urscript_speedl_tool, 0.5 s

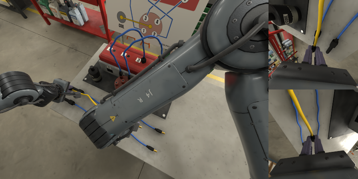R 3 544 90, 34 94 6, 37 -20 91, 14. L -339 547 273, -13 84 52, -36 45 -82, 14. Base. Head -10 64. Camera 636, 0 90 44, 100 0 0

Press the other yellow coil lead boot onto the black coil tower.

speedl(in_tool([0.019, 0.040, -0.050, -0.19, 0.45, -0.01]), a=5) # right
rq_move(254) # right
speedl(in_tool([-0.030, -0.036, -0.027, 0.39, 0.42, -0.43]), a=5) # left
rq_move(255) # left
set_base([0.000, 0.000, 0.000])
set_head([0.00, 0.00])
